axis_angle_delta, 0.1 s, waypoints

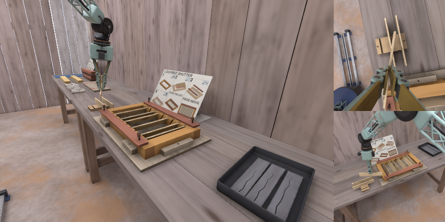R 839 487 168, -8 12 -99, 94 -33 -12, 6. Camera 526 -575 388, 58 74 -34, 79 -61 3

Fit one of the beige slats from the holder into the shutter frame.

position: 2.3 -6.8 0.0; rotation: 0.29 0.29 -0.91 18.3; gripper: 0.0
